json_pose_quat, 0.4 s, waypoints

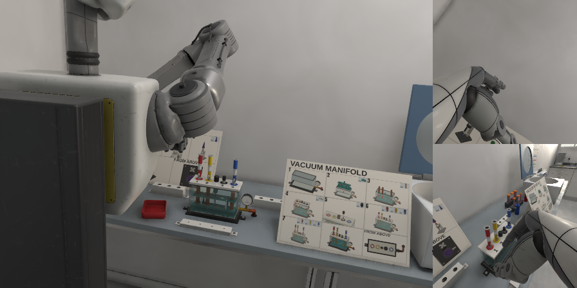R 456 -105 1085, 55 10 -83, 19 -98 1, 20, tips 15 26 134, 16 76 135, 7 47 80, -11 43 71. L 598 102 1222, 54 -83 -16, -81 -45 -38, 104, tips 9 10 133, 25 -112 135, 7 -113 135, -11 -113 131. Base. Camera -620 -364 1416, 96 10 -27, 12 -99 7
{"right": {"position": [0.456, -0.105, 1.085], "rotation": [0.026, -0.951, -0.093, -0.294], "gripper": 0.020, "thumb": [0.015, 0.026, 0.134], "index": [0.016, 0.076, 0.135], "middle": [0.007, 0.047, 0.080], "ring": [-0.011, 0.043, 0.071]}, "left": {"position": [0.598, 0.102, 1.222], "rotation": [0.193, 0.586, -0.485, 0.620], "gripper": 0.104, "thumb": [0.009, 0.010, 0.133], "index": [0.025, -0.112, 0.135], "middle": [0.007, -0.113, 0.135], "ring": [-0.011, -0.113, 0.131]}, "base": [0.000, 0.000, 0.000]}

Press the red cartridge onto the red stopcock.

{"right": {"position": [0.450, -0.101, 1.083], "rotation": [0.024, -0.950, -0.079, -0.301], "thumb": [0.014, 0.026, 0.133], "middle": [0.007, 0.048, 0.079], "ring": [-0.011, 0.044, 0.070]}, "left": {"position": [0.599, 0.101, 1.222], "rotation": [0.193, 0.585, -0.486, 0.619]}}
